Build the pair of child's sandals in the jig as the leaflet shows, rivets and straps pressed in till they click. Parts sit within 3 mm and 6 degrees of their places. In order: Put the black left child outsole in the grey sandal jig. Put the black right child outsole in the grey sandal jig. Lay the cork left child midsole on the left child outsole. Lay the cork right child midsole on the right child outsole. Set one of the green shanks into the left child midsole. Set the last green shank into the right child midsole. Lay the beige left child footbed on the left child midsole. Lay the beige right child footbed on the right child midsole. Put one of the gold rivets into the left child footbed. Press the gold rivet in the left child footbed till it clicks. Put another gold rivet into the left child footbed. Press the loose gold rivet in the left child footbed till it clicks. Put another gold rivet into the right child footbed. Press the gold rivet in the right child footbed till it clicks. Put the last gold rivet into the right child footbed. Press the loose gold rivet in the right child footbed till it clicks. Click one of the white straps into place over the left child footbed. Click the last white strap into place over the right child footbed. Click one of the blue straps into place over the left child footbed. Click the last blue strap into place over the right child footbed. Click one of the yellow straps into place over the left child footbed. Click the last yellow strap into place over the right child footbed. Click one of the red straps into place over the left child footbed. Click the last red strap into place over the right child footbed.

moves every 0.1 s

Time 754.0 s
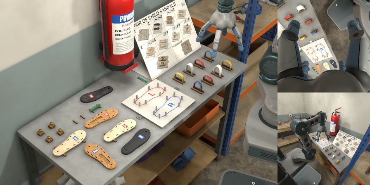C539 R587735620500600500461500408161t500407658i593500658m500593658r407500658e651678594

hold
R500497500
R500490500e500491501
R500482500e500482500
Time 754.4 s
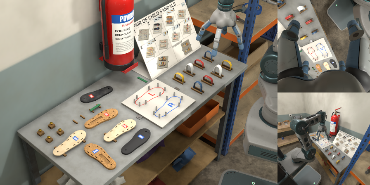C539 R588733620500600500461500408161t500407658i593500658m500593658r407500658e651677594

R500476500e501477500
R500476500e500477500
R500481500e499480498
R500489500e499488498
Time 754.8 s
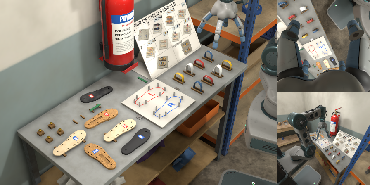C539 R587723620500600500460500408161t500407658i593500658m500593658r407500658e651667594

hold
R500500500
hold
hold
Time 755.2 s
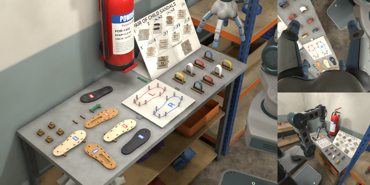C539 R587723620500600500461500408161t500407658i593500658m500593658r407500658e651666594

hold
Ri503500499r497500499
Ri511500495r489500495
Ri518500490r482500490
Ri523500486r477500486
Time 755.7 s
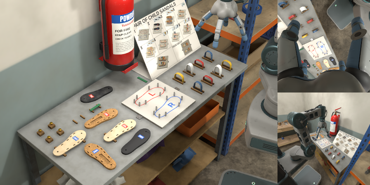C539 R587723620500600500461500408161t500407658i602500654m500593658r398500654e651666594

Ri515500490r485500490
Ri514500490r486500490
Ri509500492r491500492
hold
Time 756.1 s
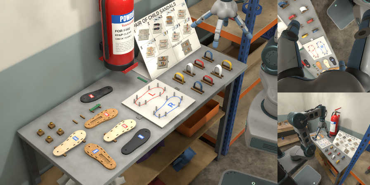C539 R587723620500600500461500408161t500407658i622500640m500593658r378500640e651666594

hold
R500500499500501500500
R497502496499503500500
R492505491499508500500
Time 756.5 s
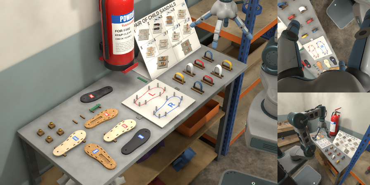C539 R587723619500600499457499410161t500407658i624500638m500593658r376500638e651666594

R487509485498513500500
R482512478497518500500
R480515472497523500500
R479518468497527499500
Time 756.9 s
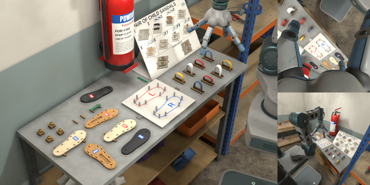C539 R579729609500600496432497426161t500407658i624500638m500593658r376500638e648666595

R479521464497530498500
R480523463498532498500
R483523462499534498500
R487523463500534498500
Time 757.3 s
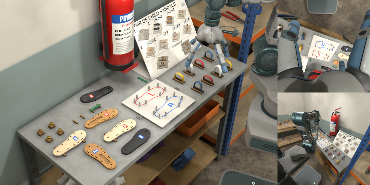C539 R571739592501600494406499467161t500407658i624500638m500593658r376500638e642666596

R490523465501534498500
R492522468501532498500
R495521472502530499500
R497519476502527499500
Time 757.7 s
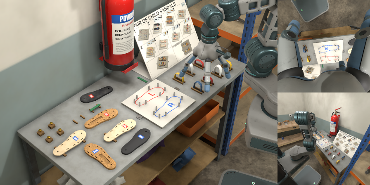C539 R568748580501600497401501514161t500407658i624500638m500593658r376500638e636667596

R498515481502523500500
R499512486502518501500
R500509490502513501500
R500505494501508500500
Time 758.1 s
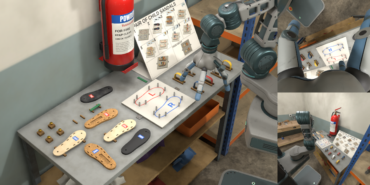C539 R567753574500600500407500538161t500407658i624500638m500593658r376500638e633667595

hold
R500501500500501500500
R500500500
hold
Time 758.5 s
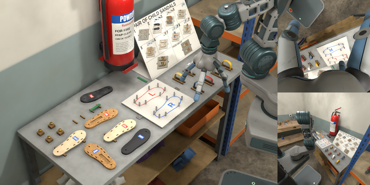C539 R567753574500600500408500540161t500407658i624500638m500593658r376500638e632667595

hold
B499500504
B498500513
B496500526
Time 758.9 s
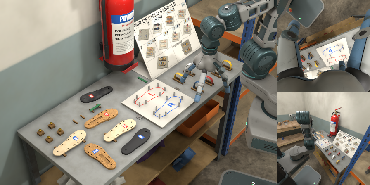C539 R567753572500600500408500538161t500407658i624500638m500593658r376500638e632667595

B495500538
R500500499 B493500548
B491500556
B490499563
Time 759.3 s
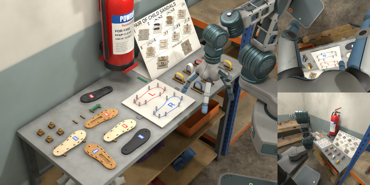C539 R568753558500600500403500525161t500407658i624500638m500593658r376500638e629667590

B490499569
B489499573
B488499575
R501500499 B488499576
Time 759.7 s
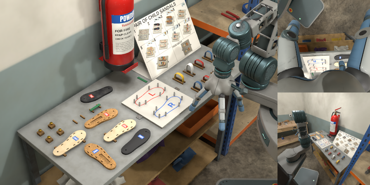C539 R573753536500600500400500503161t500407658i624500638m500593658r376500638e626667581

B489499574
B489499571
B490499565
B491499558
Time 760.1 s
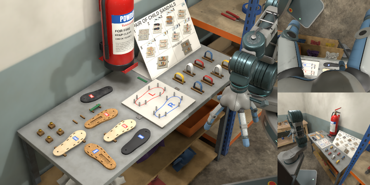C539 R583753516500600500402500481161t500407658i624500638m500593658r376500638e624667571

R499500501 B492499550
B494500540
B496500529
B497500518
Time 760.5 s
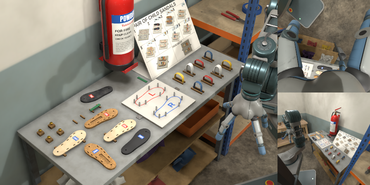C539 R591753506500600500405500468161t500407658i624500638m500593658r376500638e625667566

B499500508
R500500501 B507500506
R499500501 B518500514
B531500526
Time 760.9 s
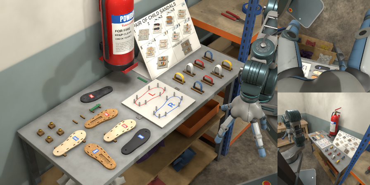C539 R589753503500600500406500466161t500407658i624500638m500593658r376500638e621667564

B542501536
B551502543
B557502547
R500500499 B560503548
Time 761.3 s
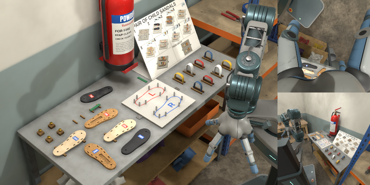C539 R573753482500600500412500453161t500407658i624500638m500593658r376500638e600667549

B561503549
R501500499 B560503546
B555502541
B547502536
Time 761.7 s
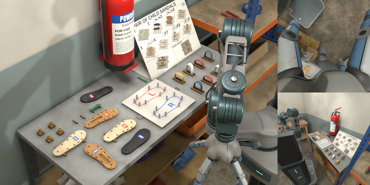C539 R562753460500600500419500442161t500407658i624500638m500593658r376500638e577667527

B537501530
B525501520
B513501509
R500499502 B504501500
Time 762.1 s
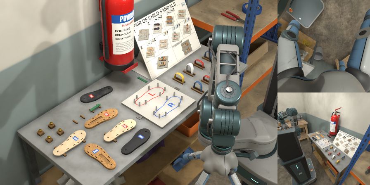C539 R557753448500600500423500436161t500407658i624500638m500593658r376500638e567667517

B501501492
B502500484
B505500476
B507500470
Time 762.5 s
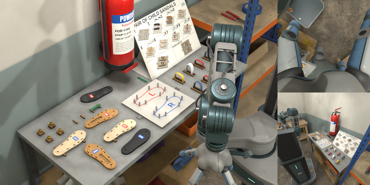C539 R552753451500600500419500441161t500407658i624500638m500593658r376500638e566667518

B508500464
B509500457
R500500501 B511500451
B512500446
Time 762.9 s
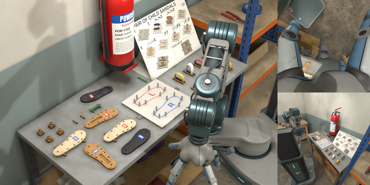C539 R540753459500600500412500452161t500407658i624500638m500593658r376500638e563667523

B513500440
B515500435
B516499430
R499500500 B516499426
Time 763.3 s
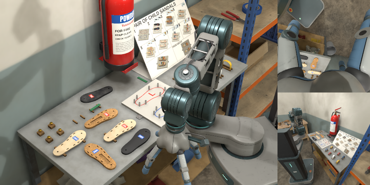C539 R523753472500600500404500471161t500407658i624500638m500593658r376500638e560667530

B517499423
B518499421
B519499417
B519499416
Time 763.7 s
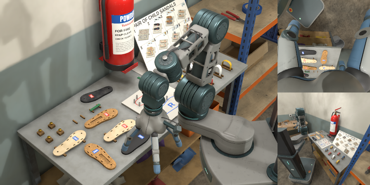C539 R508753492500600500400500495161t500407658i624500638m500593658r376500638e557667539

R500500501 B519499415
B519498415
B518498415
B518498418
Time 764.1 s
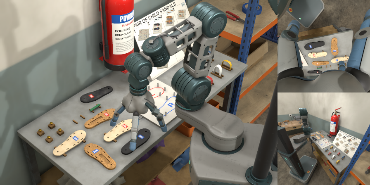C539 R499753514500600500401500517161t500407658i624500638m500593658r376500638e557667550

B518498421
B518498423
B517499427
B516499431
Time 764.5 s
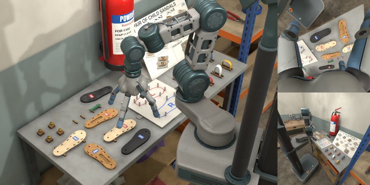C539 R494753541500600500409500542161t500407658i624500638m500593658r376500638e560667559

R500500499 B515499435
B514499439
B512499445
B511499451
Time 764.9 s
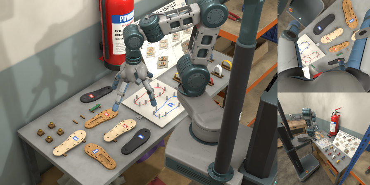C539 R495753560500600500419500558161t500407658i624500638m500593658r376500638e563667566

B510499457
B509499464
B507499471
B505499478
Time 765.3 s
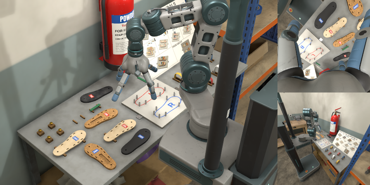C539 R497753570500600500425500566161t500407658i624500638m500593658r376500638e566667570

R500500499 B504499484
B502499491
hold
R500499499
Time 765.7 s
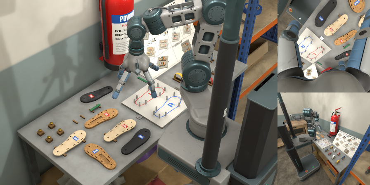C539 R498753573500600500427500568161t500407658i624500638m500593658r376500638e566667571

hold
hold
hold
R495511504501502500500t500503500m500497500 B500500500
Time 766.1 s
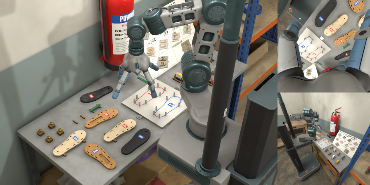C539 R497754573500600500427500569161t500407658i624500638m500593658r376500638e566667571

R489522508501504499500t500512500m500488500
R484530511501506498500t500512500
R481534513502507499500t500511500m500489500
R480535515502507499500t500511499m500490499
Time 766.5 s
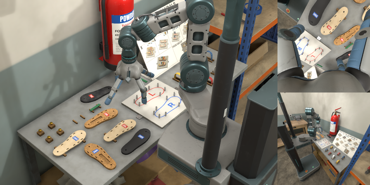C539 R491767578503600502433501575141t500421658i624500638m500580658r376500638e553666571

R479535517502507499500t500511500m500489500
R478533519502506499500t500511500m500489500
R477531520502506499500t500505500m500489500
R476529522501506500500t500505500m500496500
